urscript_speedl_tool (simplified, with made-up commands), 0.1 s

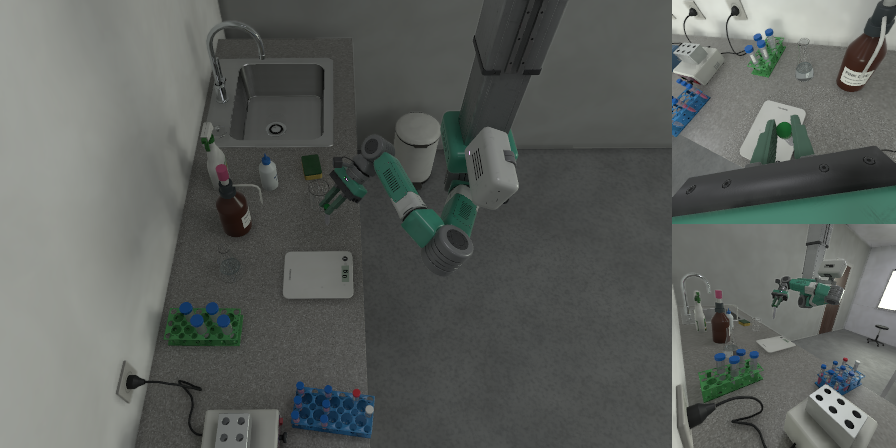R -28 1175 873, -65 64 -40, -52 1 86, 20. Base. Camera 2329, 0 82 57, 100 0 0

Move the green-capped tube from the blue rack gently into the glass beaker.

speedl(in_tool([-0.100, 0.204, -0.051, -0.19, 0.01, 0.15]), a=5)
rq_move(223)
set_base([0.000, 0.000, 0.00])
